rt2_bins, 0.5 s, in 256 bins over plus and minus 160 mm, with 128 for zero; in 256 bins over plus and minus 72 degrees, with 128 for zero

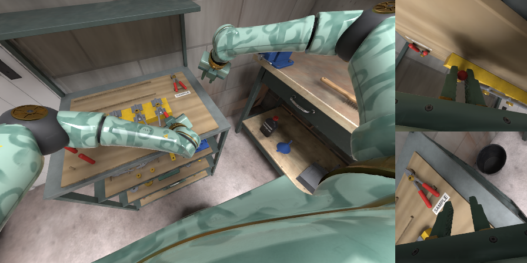R 627 -255 127, 50 3 -87, -51 -79 -33, 29. L 517 -43 52, 87 7 -49, -21 95 -24, 14. Base. Camera 152 -26 483, 52 -20 -83, -36 -93 0

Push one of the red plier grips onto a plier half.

0 128 128 128 128 128 128 188 116 126 131 128 128 128 255 129 128 128
